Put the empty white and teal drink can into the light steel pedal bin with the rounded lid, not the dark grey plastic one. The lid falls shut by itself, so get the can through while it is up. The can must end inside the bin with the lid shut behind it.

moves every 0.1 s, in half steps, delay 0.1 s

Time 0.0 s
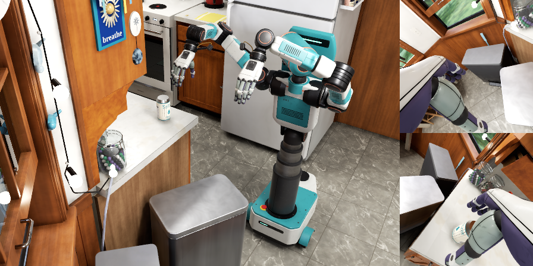C534 R489711680500600500445500416093t515490622i521603619m504605623r487605619l472601598e534687772 L547685599500600500555500584093t515510622i521397619m504395623r487394619l472398598e637666601

hold
Lt507496501i500497499m500499500
Lt534477501i501491496m500490498r500496499
Lt556447489i503477487m500481494r498486493l497496497
Lt552421469i505470479m500465482r497476485l494491493
Lt517412454i504473478m500469481r496470477l491485487
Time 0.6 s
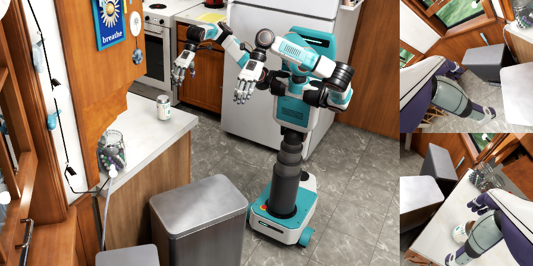C534 R489711680500600500446500416093t515490622i521603619m504605623r487605619l472601598e534687772 L547685599500600500555500584089t547490623i522387615m504386621r487390618l471398598e637666601

Lt487432460r497478480l491485485
Lt479463477i501494493m501490491
Lm501493493
Lt492496499i501499498r499499498l499498497
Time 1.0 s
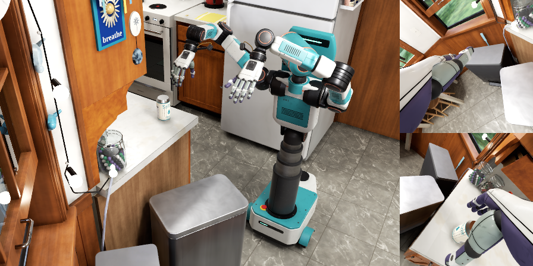C534 R489711680500600500445500416093t515490622i521603619m504605623r487605619l472601598e534687772 L547685599500600500555500584028t564400575i526360593m504355602r483360595l461381583e637666601

R494502499500498500500 L498504496506494503500i500499499
R484508498500496500500 L495514488515484510500
R474516497500492500500 L490524479524474516500m500499499
R465518494500490500500 L487530473530466519500m499500500r500500499
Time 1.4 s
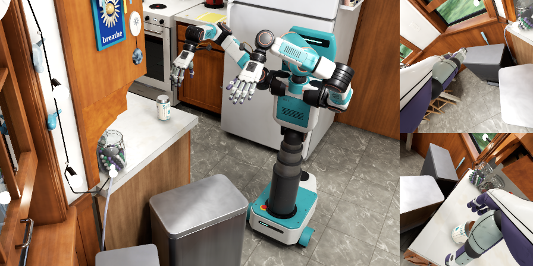C534 R488711680500600500446500416093t515490622i521603619m504605623r487605619l472601598e533688772 L547685598498600504552498586027t556397574i527359592m505350597r482359593l460379580e637667600

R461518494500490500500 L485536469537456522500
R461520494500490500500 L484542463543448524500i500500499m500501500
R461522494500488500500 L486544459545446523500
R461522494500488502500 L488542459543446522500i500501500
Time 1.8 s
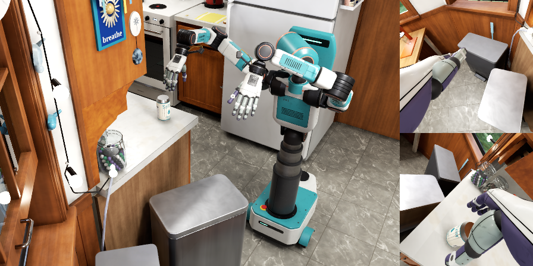C534 R479716679500600500454500411093t515490622i521603619m504605623r487605619l472601598e527693769 L542694592475593528522477595027t556397574i526359592m504350597r482359593l460379580e637674594

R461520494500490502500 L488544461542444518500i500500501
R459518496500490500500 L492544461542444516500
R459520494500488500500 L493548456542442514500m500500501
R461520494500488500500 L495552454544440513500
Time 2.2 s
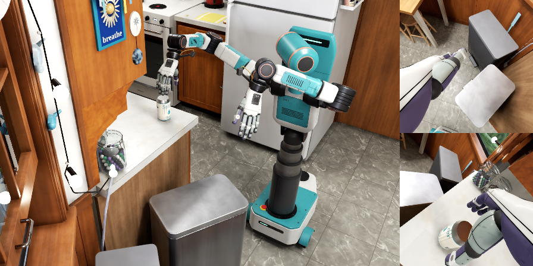C534 R471721678500600500460500408093t515490622i521603619m504605623r487605619l472601598e520698765 L539702584451578539492451587026t556397574i526360592m504351597r482359592l460379580e638683587

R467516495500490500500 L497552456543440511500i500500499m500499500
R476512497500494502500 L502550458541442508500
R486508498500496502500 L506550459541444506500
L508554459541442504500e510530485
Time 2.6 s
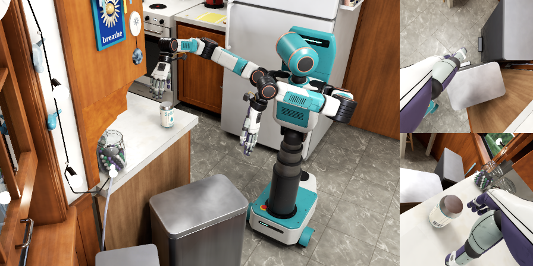C534 R463725676500600500468500405093t515490622i521603619m504605623r487605619l472601598e515704760 L537713574428560534464425555027t556397574i526360592m504350597r482359592l460379580e640692582

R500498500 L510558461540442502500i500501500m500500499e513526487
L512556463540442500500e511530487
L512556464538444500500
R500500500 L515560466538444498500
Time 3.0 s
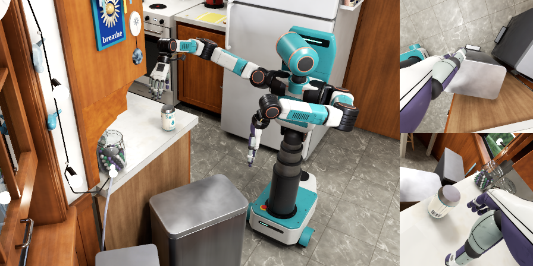C534 R462725676500600500469500405093t515490622i521603619m504605623r487605619l472601598e515704759 L538726564414549513451413504027t556397574i526360592m504350596r482359592l460379580e642699579

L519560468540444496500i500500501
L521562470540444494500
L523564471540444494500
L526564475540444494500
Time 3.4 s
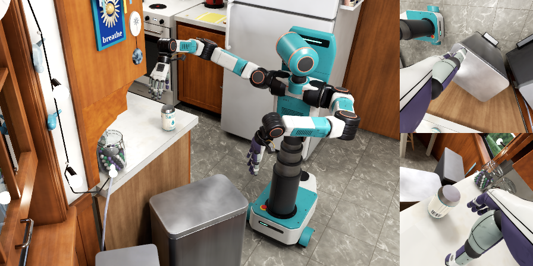C534 R461725676500600500469500405093t515490622i521603619m504605623r487605619l472601598e515704759 L542740555415552491457421458027t556397574i526360592m504349596r482359592l460379580e645707576

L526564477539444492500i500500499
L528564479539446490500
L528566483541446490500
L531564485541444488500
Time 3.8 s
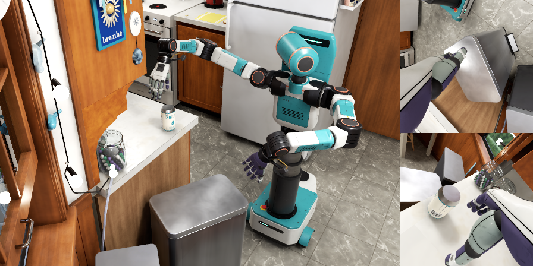C534 R461725676500600500469500405093t515490622i521603619m504605623r487605619l472601598e515704759 L548755549427563474479442422027t556397574i526360592m504349596r482359592l460379580e648714575

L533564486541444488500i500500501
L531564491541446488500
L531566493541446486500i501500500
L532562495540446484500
